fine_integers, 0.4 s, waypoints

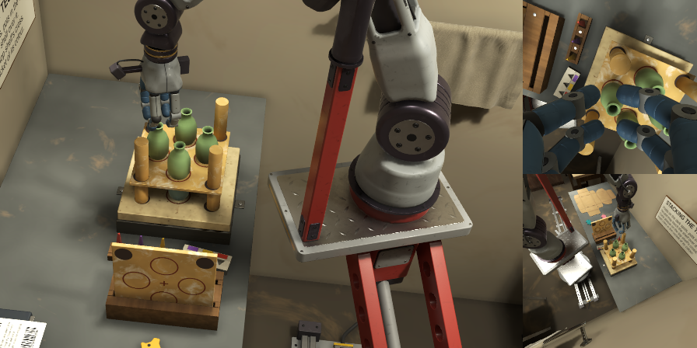R 436 411 1060, -1 2 -100, 100 7 -1, 14, tips 19 -16 145, 18 14 144, -18 14 144, -18 -14 144. Base. Camera -679 616 2054, 66 -25 -70, -27 -96 9
43614,41090,106026,-21323,-22855,-118,1376,1852,-1583,14505,1842,1393,14412,-1842,1375,14405,-1842,-1361,14424,0,0,0

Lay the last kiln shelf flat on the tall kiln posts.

44559,45981,103694,-23838,-20399,38,2569,1853,-2096,14647,1842,2080,14680,-1842,2062,14673,-1842,-2056,14699,4,-51,-1
